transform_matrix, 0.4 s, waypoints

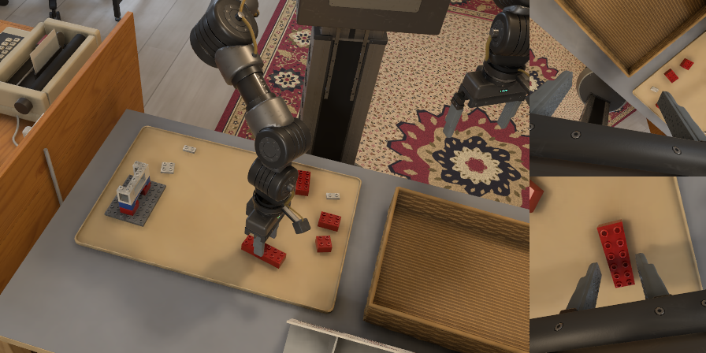R 631 -225 54, 0 0 -100, 88 -47 0, 45. L 527 162 333, 0 0 -100, 31 -95 0, 110. Camera 1373 -275 1087, -67 3 -74, -3 100 7
right matrix: 0.473 0.881 0.004 0.631 0.881 -0.473 0.000 -0.225 0.002 0.003 -1.000 0.054; gripper: 0.045
left matrix: 0.952 0.306 0.001 0.527 0.306 -0.952 -0.002 0.162 0.000 0.003 -1.000 0.333; gripper: 0.110

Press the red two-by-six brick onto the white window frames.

right matrix: 0.474 0.881 0.000 0.631 0.881 -0.474 0.001 -0.226 0.001 0.000 -1.000 0.023
left matrix: 0.952 0.306 0.001 0.527 0.306 -0.952 -0.002 0.161 0.000 0.002 -1.000 0.333
